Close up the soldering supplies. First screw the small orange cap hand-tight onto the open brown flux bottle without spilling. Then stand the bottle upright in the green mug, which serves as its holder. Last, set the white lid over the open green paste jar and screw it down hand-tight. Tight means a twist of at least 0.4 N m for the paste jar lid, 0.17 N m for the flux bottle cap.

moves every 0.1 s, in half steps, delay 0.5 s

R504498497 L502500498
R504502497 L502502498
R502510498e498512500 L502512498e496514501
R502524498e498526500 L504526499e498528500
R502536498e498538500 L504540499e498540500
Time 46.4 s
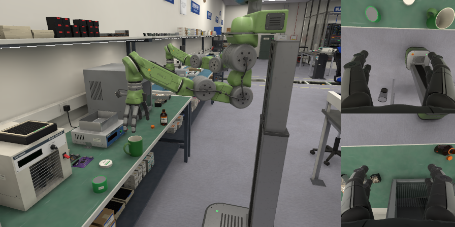C519 R500589708500600500471500404126t518426647i518574647m482574647r482426647e551542651 L464589480500600500529500596126t518574647i518426647m482426647r482574647e535554492

R502546498e498544500 L502548500e498548500
R502556498e500552498 L502556498e496556501
R503554496e500552498 L502554498e496554501
R504546497e498546500 L502548498e496548501
R504540497e498542500 L502542498e496544501
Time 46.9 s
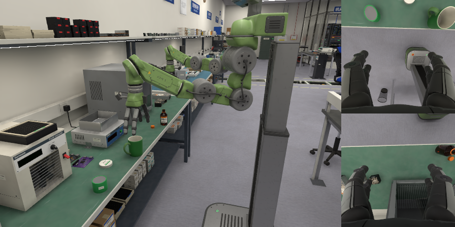C519 R500593708500600500471500404126t518426647i518574647m482574647r482426647e551545652 L464593480500600500529500596126t518574647i518426647m482426647r482574647e535557492

R504542497e498542500 L502542498e496544501
R502542498e498542500 L502542498e496544501
R502542498e498542500 L502542498e496544501
R502538498e498542500 L502540500e498542500
R503540496e498542500 L502542500e498544500
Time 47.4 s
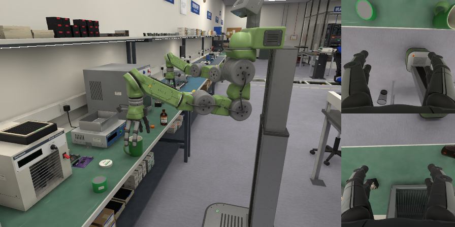C519 R500607708500600500471500404126t518426647i518574647m482574647r482426647e551558651 L464606480500600500529500596126t518574647i518426647m482426647r482574647e536570492

R504540497e498542500 L502542498e498544500
R504540497e498542500 L502542498e496544501
R502540498e498540500 L502540498e496542501
R502536498e498536500 L502536500e498538500
R502526498e498530500 L502526498e496530499
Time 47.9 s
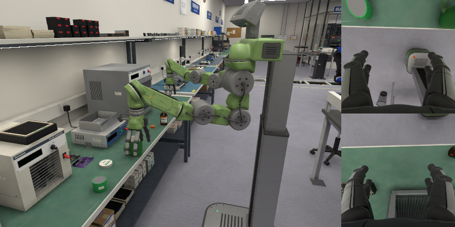C519 R500618708500600500471500404126t518426647i518574647m482574647r482426647e551569651 L464617480500600500529500596126t518574647i518426647m482426647r482574647e535581492

Re496518503 Le496516499
L502502498
hold
hold
hold
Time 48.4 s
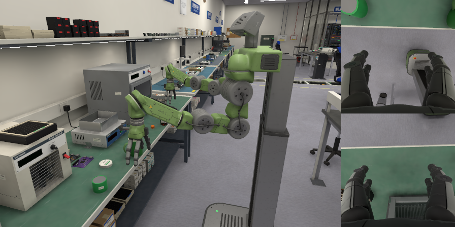C519 R500628708500600500471500404126t518426647i518574647m482574647r482426647e551580651 L464628480500600500529500596126t518574647i518426647m482426647r482574647e535592492

R490494485t500502500i500499500m500499500r500501500 L504500501505502507500t500498500i500502500m500502500r500498500
R476486471t500507500i500493500m500493500r500507500 L507498507510504517500t500493500i500507500m500507500r500493500
R457480447500496500500t500512500i500488500m500488500r500512500 L511498521512504531500t500488500i500512500m500512500r500488500
R444476431500494500500t500511500i500489500m500489500r500511500 L515498534510502543500t500489500i500511500m500511500r500489500
R436478416500488500500t500509499i500490499m500490499r500510499 L521500550503498550500t500491500i500511500m500511500r500489500
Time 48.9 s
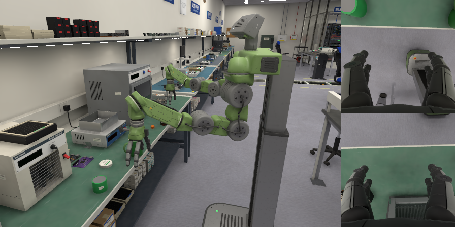C519 R500629708500600500471500404126t518426647i518574647m482574647r482426647e551582652 L464629480500600500529500596126t518574647i518426647m482426647r482574647e535594492

R435484410500484500500t500506500i500489500m500489500r500511500 L522498560493492553500t500494500i500511500m500511500r500489500
R436492402500482500500t500504500i500489500m500489500r500511500 L523498570489484554500t500496500i500511500m500511500r500489500
R438500397500480500500t500505500i500488500m500488500r500512500 L524498575487480554500t500495500i500504500m500504500r500496500
R443508393500478500500t500507500i500489500m500489500r500511500 L527500581493478555500t500493500i500504500m500504500r500496500
R449514392500478500500t500508500i500489500m500489500r500511500 L529500585503480556500i500500499m500500499r500500499
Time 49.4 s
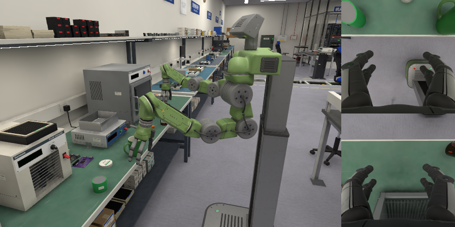C519 R490625697500600500473500404106t518439647i518561647m482561647r482439647e546581647 L465629486476597507531502595107t518561647i518439647m482439647r482561647e544604493

R455522389500478502500t500509500i500488500m500488500r500512500 L529500585517488554500t500497501i500512500m500512500r500488500
R461528388498476502500t500509500i500488500m500488500r500512500 L529502585527498553500t500502500i500501500m500501500r500499500
R467538389498476500500t500509500i500494500m500494500r500506500 L527504581535512548500t500498499i500501500m500501500r500499500
R473544391500476500500t500508500i500495500m500495500r500505500e495532444 L525506579536524544500t500497499r500503500e552506469
R482550397500478500500t500511500i500496500m500496500r500504500e499516466 L524506577537532535500e571508460
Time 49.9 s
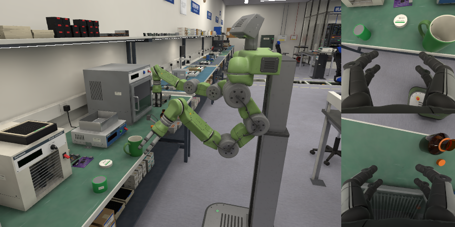C519 R474625671501600501491501400080t518448647i518545647m482545647r482455647e538583634 L470629505434575491511521597087t518552647i518449647m482449647r482551647e569627499

R490550407498480500500t500505499i500490498m500490498r500509498 L524508575536540531500
R494540428500484502500t500501500i500498500m500498500r500501500 L524506573534546526500
R500534452500488500500t500503500r500499500 L522506574529548522500
R501516478t500511498i500489497m500489497r500512497e499530490 L522506578527548521500e514502512
R503506492t500501500i500501500m500501500r500499500 L521508584523548521500
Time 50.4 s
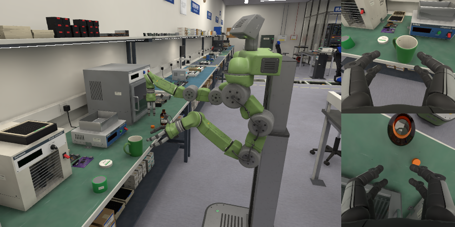C519 R465635643500600501512501401055t518462647i518533647m482533647r482467647e535591619 L476629527410542512513500599080t518549646i518452647m482452647r482548647e594634488

Rt500500501 L523508594517542520500
Rt500497501 L526506603511532519500
L527510599504520514500
L523510584499510508500e453508484
Ri500501500m500501500 L520506574497504504500e454504490
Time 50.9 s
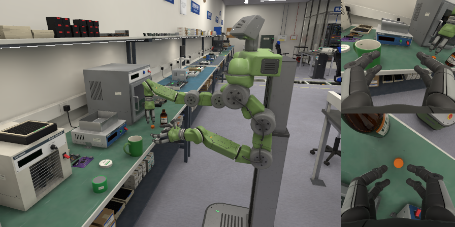C519 R464643629500600500522500403035t518472646i518524645m482524645r482476645e536598610 L483631548418516554552482584080t518548646i518452647m482452647r482548647e605634485

L522506574497502504500e453504496
L524508571497502504500e454508504
Re498498500 L524508571495502505500e455520512
L521510570495500505500
R502498500 L525512581495500505500
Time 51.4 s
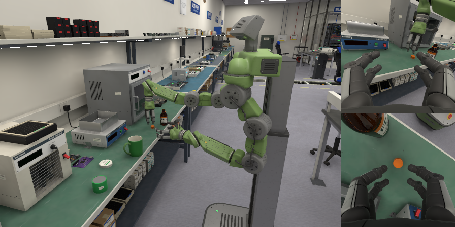C519 R464643629500600500522500403043t518470647i518529646m482529646r482470646e536599610 L489633570428504570569486571080t518548646i518452647m482452647r482548647e597638482

L532516603495500507500
L536520618493500507500
L535524626493500507500
L529524623495502505500
L520524616496502503500
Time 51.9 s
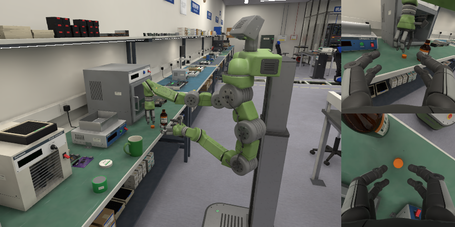C519 R464643629500600500522500403044t518470647i518530646m482530646r482470646e536598610 L494636590429503570570492571080t518548646i518452647m482452647r482548647e585642483

L507520594
L495514567
L491510536
L493504511
hold
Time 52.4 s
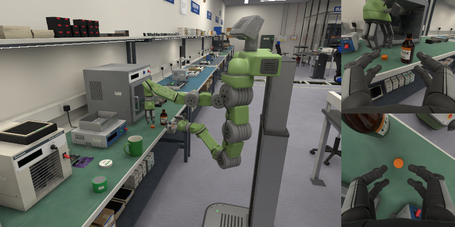C519 R464643629500600500522500403044t518470647i518530646m482530646r482470646e536598610 L502642621429503570570499571080t518548646i518452647m482452647r482548647e572646502

hold
L502498498
hold
hold
L502498498
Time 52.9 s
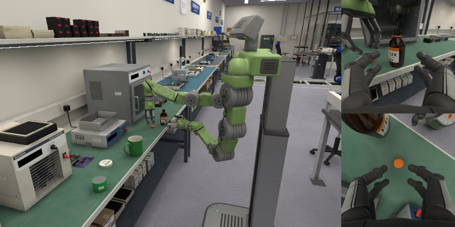C519 R464643629500600500522500403044t518470647i518530646m482530646r482470646e536598610 L501645634429503570570500571080t518548646i518452647m482452647r482548647e568645516

R504496497
hold
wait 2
R502506498t500502500i500499500m500499500r500501500 L493500505t500497500i500503500m500503500r500498500
R499514496t500504499i500494499m500494499r500505499 L484500514t500496500i500505500m500505500r500495500
R499526496t500502500i500499500m500499500r500501500 L471500526t500489499i500515499m500515499r500485499
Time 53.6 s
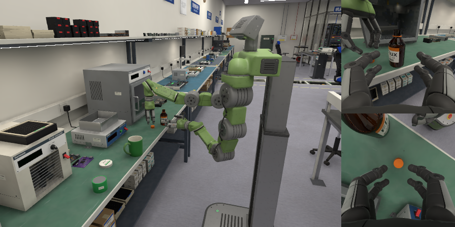C519 R464643629500600500522500403044t518470647i518530646m482530646r482470646e536598610 L501644634429503571571500571080t518548646i518452647m482452647r482548647e568645516

R499532496500500502500t500505499i500493499m500493499r500507499 L462502533t500497500i500503500m500503500r500496500
R501534496t500501501i500499501m500499501r500501501 L460502536t500495500i500504500m500504500r500496500
R501530496t500505499i500492498m500492498r500508498 L466502531t500495500i500507500m500507500r500494500
R502520498t500513496i500481494m500481494r500518494 L475502522t500498500i500501500m500501500r500499500
R502512498t500500501i500502500m500502500r500499500 L483500512
R502506498i500507502m500507502r500494502 L495498505
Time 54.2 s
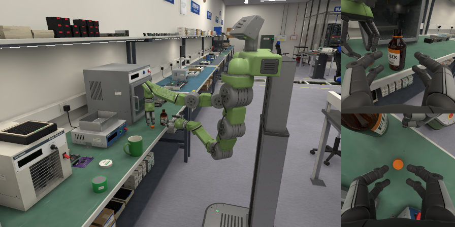C519 R464647629500600500522500403038t518472646i518527646m482527646r482473646e537600610 L496645638429503570570500571064t518541646i518461646m482461646r482539646e567644520

Rt500495502i500509503
Ri500504501 L500498500
Rt500504500i500498501m500498501r500501501 Lt500497500i500503500m500503500r500497500
Rt500510500i500491500m500492501r500508501 Lt500492500i500508500m500508500r500491500
Rt500513499i500488499m500488500r500511500 Lt500488500i500512500m500512500r500488500
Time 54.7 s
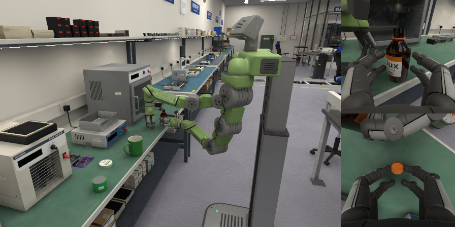C519 R464653629500600500522500403027t518478646i518520645m482517644r482482644e537604609 L489646644429503570570500571059t518538646i518463646m482463646r482537647e562641528

Rt500506500i500488500m500492500r500511500 Lt500488500i500512500m500512500r500488500
Rt500500499i500499499m500494499r500506499 Lt500496499i500508498m500508498r500492498
Rt500508497i500489496m500492497r500507497 Lt500484495i500526492m500526492r500475492
Rt500521491i500474488m500477489r500521489 Lt500472489i500541482m500541482r500460482
R502498498t500531485i500461479m500466479r500532480 Lt500469487i500544480m500544480r500456479
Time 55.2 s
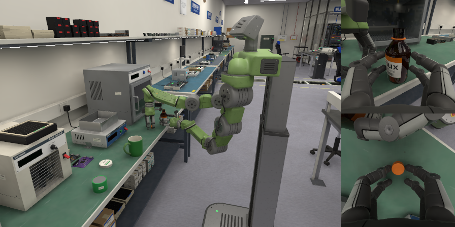C519 R464653629500600500522500403025t518481647i518522647m482521647r482479647e538604609 L489646645429503571571500571051t518533646i518466646m482466646r482533647e562641529

Rt500533481i500456473m500468477r500531478
Rt500531482m500471479r500529480
Rt500530484i500457475m500473481r500528482 Lt500471489i500544480r500458481
Rt500529485m500473482
hold
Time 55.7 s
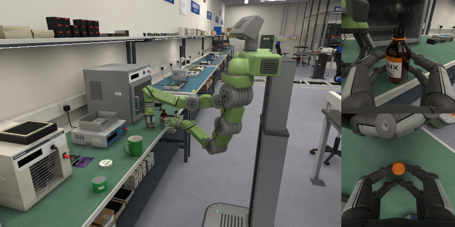C519 R464653629500600500522500403021t518483647i518520647m482505643r482494643e537604609 L489646645429503571571500571046t518530646i518469646m482469646r482530646e562641529

R502494498
R500480498i500458476r500527483
R498462498500496500500
R489442495500472500500
R485432494500444500500t500528485m500474483r500526483
R487434496500420500500
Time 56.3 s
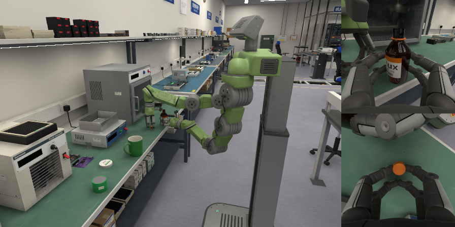C519 R464653629500600500522500403020t518485646i518521647m482504642r482495642e538604609 L489646645429503571571500571045t518530646i518469646m482469646r482530646e562641529

R498444498500408500500
R510452503500402500500
R523456509500400500500
R538458515502400500500
R549458518502402500500
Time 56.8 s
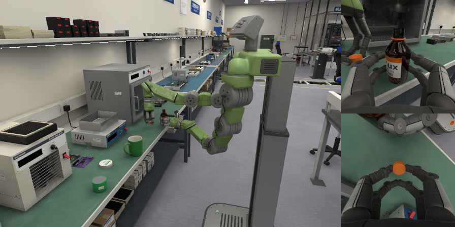C519 R461643628500600500541500409020t518484646i518521647m482504642r482495642e535597610 L489646645429503570571500571045t518530646i518469646m482469646r482530646e562641529

R559460522500404498500
R566460525500406498500e543480508
R570464529500406498500e547490508
R573470531500408500500e549496508
R573480531500414498500e547500508
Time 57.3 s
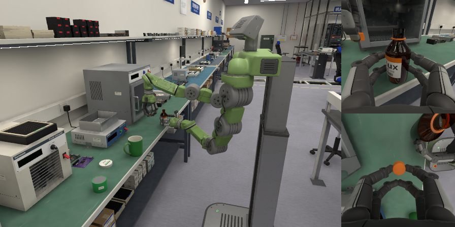C519 R465631630500600500596500471020t518484646i518520647m482504642r482495642e538586610 L489646645429503571571500571045t518530646i518469646m482469646r482530646e562641529

R566492529500420498500e543506506
R545506520500438498500e529512504
R526516511500458498500e514514502
R510512503500480498500
hold
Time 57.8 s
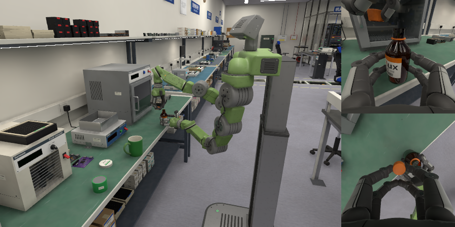C519 R481621638499600500586501552020t518484646i518520647m482504642r482495642e551582612 L489646645429503571571500571045t518530646i518469646m482469646r482530646e562640529

hold
R502498498502500500500
hold
hold
R502500498
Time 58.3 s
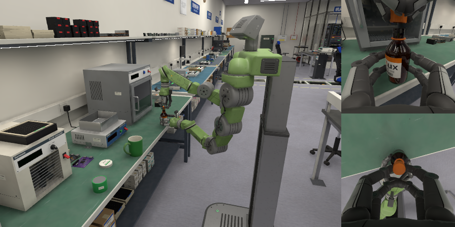C519 R491623643500600499552500585020t518484646i518520647m482504642r482495642e558584613 L489646645429503571571500571045t518530646i518469646m482469646r482530646e562641529

R502502498
R504506497
R504508497500500502500
R502508498
R502508498
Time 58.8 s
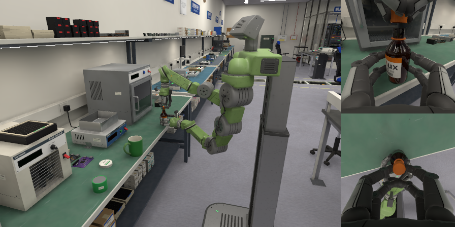C519 R491622643500600500552500586020t518484646i518520647m482504642r482495642e558584613 L489646645429503571571500571045t518530646i518469646m482469646r482530646e562641529

R502508498
R501508496
R501508496
R502508498
R502508498
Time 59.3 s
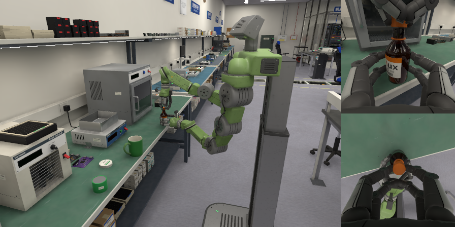C519 R491624643500600500552500585020t518484646i518520647m482504642r482495642e559586612 L489646645429503571571500571045t518530646i518469646m482469646r482530646e562641529

R500508498
R502510498
R502498498500500500500
hold
hold
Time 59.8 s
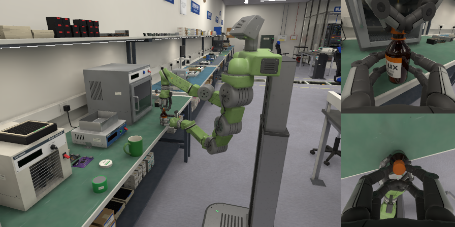C519 R491627643500600500552500585020t518484646i518520647m482504642r482495642e559588612 L489646645429503571571500571045t518530646i518469646m482469646r482530646e562641529

hold
hold
hold
R500500498500502500500
R499500496498516500500
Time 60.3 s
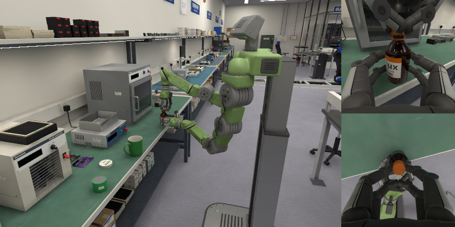C519 R491627643499600501552500585020t518484646i518520647m482504642r482495642e559589612 L489646645429503571571500571045t518530646i518469646m482469646r482530646e562641529

R497500494498536498500
R495502493500558498500
R491502491500576500500
R489502491500590500500e490506499
R487502494500598500500e488494500
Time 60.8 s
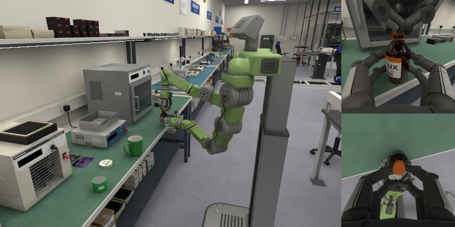C519 R491627643499600500552500585020t518484646i518520647m482504642r482495642e559589612 L489646645429503571571500571045t518530646i518469646m482469646r482530646e562641529

R487502496500602498500e488492502
R488502498500604498500e484496504
R486502502500604500500e485500506
R486502504500604500500e485502506
R489502506500604500500e485500508
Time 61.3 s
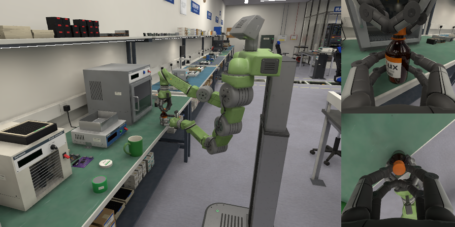C519 R489627641500600500589500547020t518484646i518520647m482504642r482495642e556590613 L489646645429503571571500571045t518530646i518469646m482469646r482530646e562640529

R491502509500604500500e487498508
R493502511500604500500e489498510
R497502510500604498500e489500510
R500502512500604498500e491500509
R502502512500604500500e495500509
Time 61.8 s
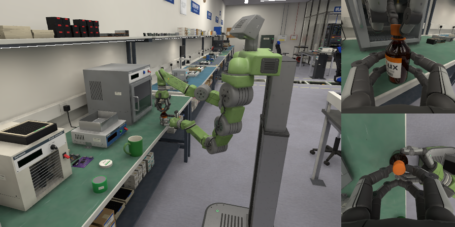C519 R486627642501600500591499459020t518484646i518520647m482504642r482495642e553589613 L489646645429503571571500571045t518530646i518469646m482469646r482530646e562640529

R504502512500604500500e499504508
R508500511500604500500e501504508
R510500511500604500500e503504508
R511500509500604500500e505504505
R513500506500604500500e506502503
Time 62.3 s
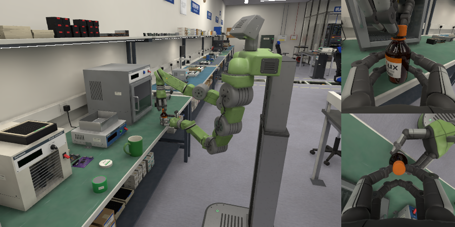C519 R484628644501600499532499405020t518484646i518520647m482504642r482495642e550588616 L489646645429503571571500571045t518530646i518469646m482469646r482530646e562640529

R515500504500604498500e508502501
R516500502500600498500e510504501
R516500500502594500500e512506498
R514500496502588500500e512508496
R513500494500580500500e510506497
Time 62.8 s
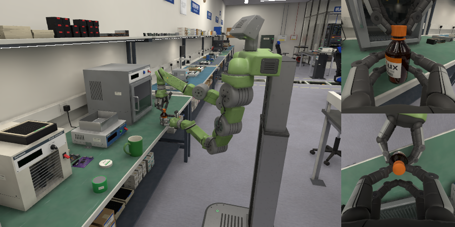C519 R485628648501600499437499423020t518484646i518520647m482504642r482495642e551588617 L489646645429503571571500571045t518530646i518469646m482469646r482530646e562641528

R511500494500570500500e508504497
R509500495500562498500e506502497
R507500493500554498500e504500497 Li500544479m500544479r500458482
R507500493500548500500e506498497
R507500493500540500500i500457475m500473482r500527483e506502497
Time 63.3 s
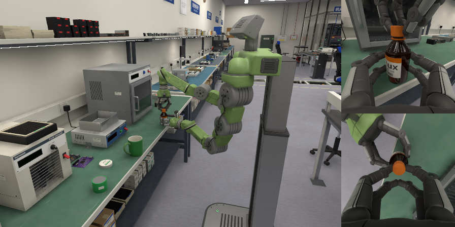C519 R488628650500600499400500491020t518484646i518520647m482504642r482495642e554589617 L489646645429503571571500571045t518530646i518469646m482469646r482530646e562640528

R505500495500532500500e502504498
R505500495502526500500
R503500496502522498500
R504500497
hold
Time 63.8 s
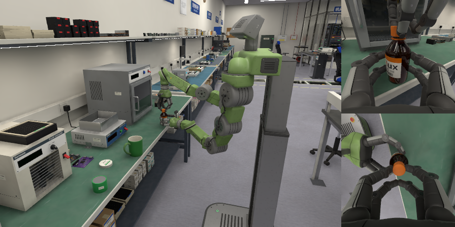C519 R490628649500600498413500550020t518484646i518520647m482504642r482495642e556589616 L489646645429503571571500571045t518530646i518469646m482469646r482530646e562640528

R502500500500502500500t502527486i499458476m500474483
hold
hold
Ri499458476 Lt500478493i500535487m500535487r500467489
Ri499458476 Lt500492498i500513497m500513497r500488497
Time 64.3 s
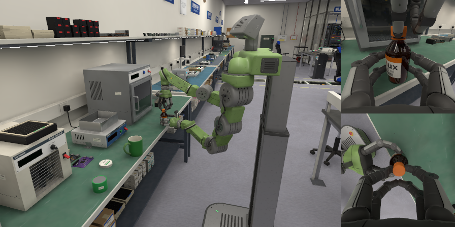C519 R491628648500600499425501567020t517485646i518520647m482504642r482495642e557590616 L489646645430503571571500570045t518530646i518469646m482469646r482530646e562640528

Ri499458476r500526483 Lt500501500i500499500m500499500r500500501
Ri499458476 Lt500501500i500499500m500499500r500501500
Ri499458476 Lt500501500i500498500m500499500r500501500
Rt500527486i499458476 Lt500501500i500498500m500498500r500501500
Ri499458476 Lt500505500i500495500m500495500r500506500
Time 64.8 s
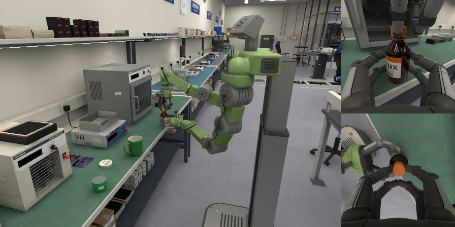C519 R491628648500600499426501567020t518485646i518520647m482504642r482495642e557590616 L489646645430503571571500570045t518530646i518469646m482469646r482530646e562640528

Ri499458476 Lt500506500i500495500m500494500r500507500
Ri499458476 Lt500506501m500496500
Ri499458475 Lt500502501r500502500
L503498496t500502500i500497500m500497500r500502500
Ri499458476 L514496482t500507500i500492500m500492500r500507500
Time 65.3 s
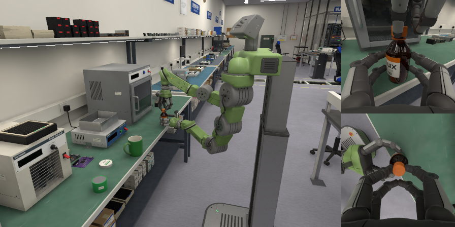C519 R491628648500600499426501567019t519485646i518520647m482504642r482495642e557590616 L489646645429503571571500571051t518533646i518466646m482466647r482533646e562640529

L523494463502500498500t500508500i500491500m500491500r500509500
Rt500528486i499458476r500527483 L523484428507500495500r500507500
R501496496 L511474402511500490500t500503500
R499482492500498500500 L481466388512502484500
R494466489500496500500t500526487i499461478m500476485r500524485 L453462389511504480500
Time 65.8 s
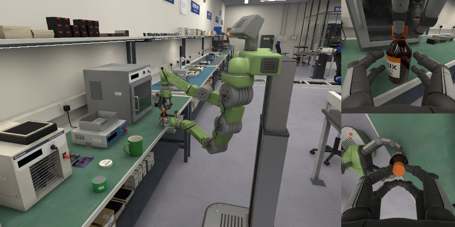C519 R491628648500600499426501567019t519484646i518520646m482504642r482495642e557590616 L489646645429503570571500571062t518540647i518462646m482461646r482539646e562640528

R485454482502490500500t500521491i499467484m500482490r500519490 L443466409508508481500
R478456475502484500500t500516494i499474489m500489495r500511495 L451472432504510481500
R474458471500482502500t500513495i499478491m500492497r500508497 L454476446502512482500
R473458465500480502500t500517493i499474489m500488494r500512494 L455478448501514480500
R467458450500476502500t500520491i499471486m500484491r500516491 L446476441501516476500
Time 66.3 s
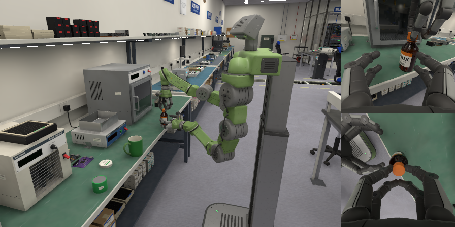C519 R491628648500600499426501567019t519484647i518520646m482504642r482495642e557589616 L492642629430504571571493570079t518548647i518453646m482453647r482547646e568644511

R461458433498474502500t500522490i499468484m500481489r500519489 L436476432498520470500
R455460417498472502500t500524489i499465482m500479487r500521488 L427472423497522464500
R453460405498470502500t500527487i499463480m500476485r500523486 L420472416494522456500
R454464397501468504500i499463480 L416474412492518453500
R458466395501470504500i499463480m500477485 L415476410487514449500
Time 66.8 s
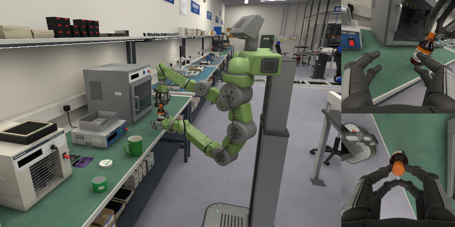C519 R485617642500600499418500557020t519483647i518520647m482505643r482494643e552580614 L478635608439514578574475563079t518548647i518453646m482452646r482548646e569641504

R461470392499472504500t499525488i499464481m500478486 L417480408483508448500
R465472392499474504500r500522487 L419482406479504448500
R467476391499474504500 L423488405475496451500
R469476391498476502500 L425492403471488451500
R471478389498476502500 L428496403470480454500
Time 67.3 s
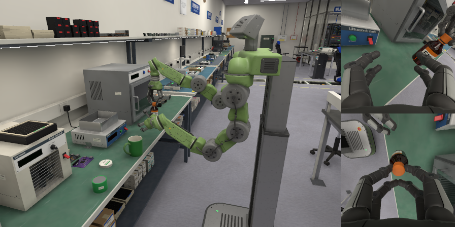C519 R474607620498600499406499534019t519484647i518519646m482505643r482495643e545572605 L459629588461533586571452551079t518548647i518453646m482452646r482548646e551635507

R475480388499476504500 L434500402466474458500
R477482388499476504500 L440508399463468465500
R477484388499476504500 L448512398460464471500
R479488388499476504500e470486441 L454518399458462475500e473460496
R481492388499476506500i499465482m500479487e474486441 L462522400457460480500
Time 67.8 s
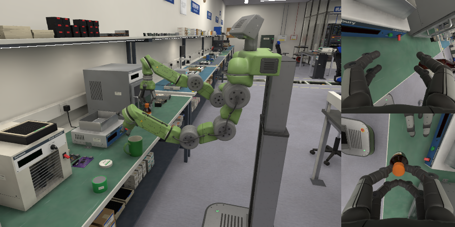C519 R464601592497600498401497510019t518484647i518519646m482505643r482495643e538567593 L438627563483560578545434561079t518548647i518453646m482452646r482548646e521615505

R482498393499476504500 L469530403455460482500
R485504399501476504500 L477534404453462484500
R490516425500480502500 L488546413453464484500
R494520452498486502500 L494546422457468482500
R500516482498492502500 L501540447465476482500
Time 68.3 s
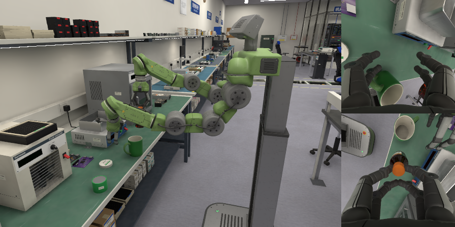C519 R457597562495600497401495489019t518484647i518519646m482505643r482495643e530563578 L423630535488585551504449586079t518548647i518453646m482452646r482548646e506597501

R504506497 L504528473474484485500
L507518491485490492500
hold
hold
L504498501
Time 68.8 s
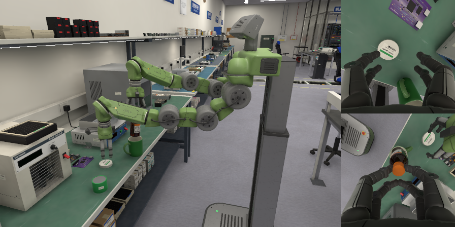C519 R453599540495600497404494471019t518484647i518519646m482505643r482495643e526561566 L417638512492598516471482594079t518548647i518453646m482452646r482548646e498588500

hold
hold
R504498503
hold
L507496505
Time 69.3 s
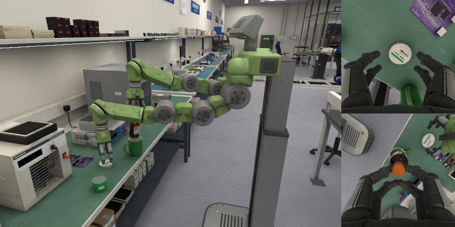C519 R452601539494600496405493469019t518484647i518519646m482505643r482495643e526562566 L418644506501600501460500592079t518548647i518453646m482452646r482548646e495584502

Ri499465482 L509496505
Ri499465482
Ri499465482
Ri499465482
Rt501525487i499465482
